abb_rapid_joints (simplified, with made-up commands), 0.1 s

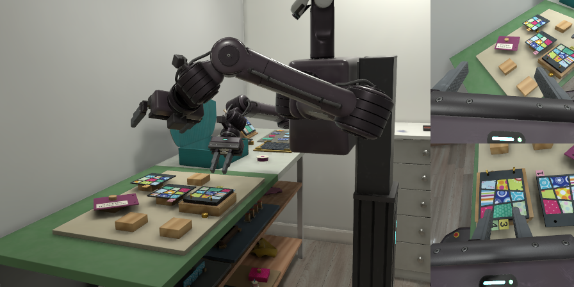R joints 53 36 -62 118 -60 -6 -117, 373 89 113, -3 76 -65, 100 4 0, 32. L joints 94 135 -67 114 -61 49 -130, 318 501 332, 76 -42 -49, -58 -78 -23, 110. Torso joints 718. Base. Camera -246 1347 491, 44 -88 -20, -90 -44 -5
T_ROB_R: MoveAbsJ [52.8,35.7,-62.2,117.7,-59.6,-5.7,-117.0], v10, fine, tool0;
T_ROB_R: g_MoveTo 31.8;
T_ROB_L: MoveAbsJ [93.6,135.5,-67.5,113.9,-61.1,48.7,-130.4], v10, fine, tool0;
T_ROB_L: g_MoveTo 110.0;
Set_torso [717.9];
Set_base [0.0,0.0,0.0];

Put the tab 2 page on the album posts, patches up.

T_ROB_R: MoveAbsJ [53.4,35.5,-61.7,117.9,-60.2,-5.3,-116.1], v80, fine, tool0;
